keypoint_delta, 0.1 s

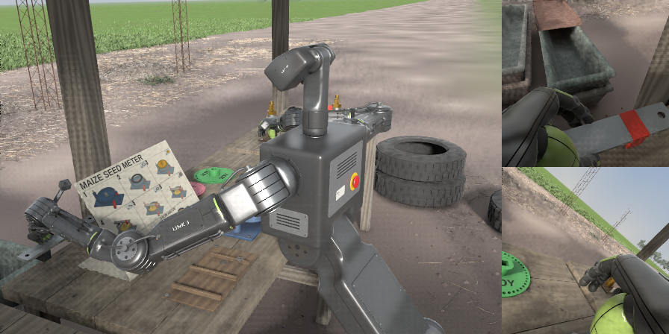R 48 525 1711, -21 88 43, -39 -47 79, 61, tips 15 9 124, 24 84 126, 6 85 125, -10 40 66, -21 39 60. L -572 646 1187, 25 82 51, 90 0 -43, 31, tips 13 -23 124, 25 -72 125, 6 -67 124, -10 -41 57, -22 -41 52. Base. Camera 714, -1 35 94, 100 2 0

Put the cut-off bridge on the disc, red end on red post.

R500500500503502496499498503t500500500m500500500r500500500l500500500 L491469478486501506513501493t508468488i497518495m500510495r500500500l500500500 B500500500
